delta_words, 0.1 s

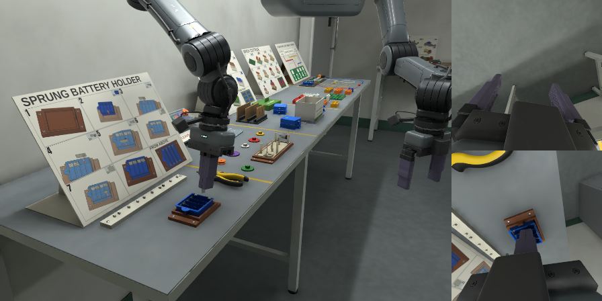R -47 338 719, -14 98 -16, 77 0 -64, 0. L 472 363 783, 0 100 0, -92 0 -40, 94. Base. Camera 400, 0 34 94, 100 1 0

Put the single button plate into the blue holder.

R right 9 down 4 near 5 tipnear 1 ccw 11 L right 0 B500500500
